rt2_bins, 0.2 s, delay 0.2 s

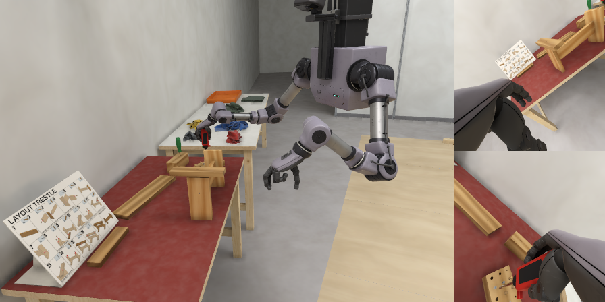R 517 -593 216, -3 -14 -99, 81 -58 6, 32, tips -6 20 121, 22 63 123, 5 71 125, -14 78 121, -32 66 109. L 483 307 300, 1 1 -100, -87 50 0, 76, tips 15 -1 124, 25 -92 125, 5 -92 125, -11 -40 66, -27 -38 60. Base. Camera 978 1182 801, -30 -89 -34, -94 34 -6

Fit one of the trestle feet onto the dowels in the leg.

0 128 128 123 128 128 128 211 128 128 128 128 128 128 128 128 128 128 128 128 128 128 128 128 128 128 128 128 128 53 128 128 128 128 128 128 128 128 128 128 128 128 128 128 128 128 128 128
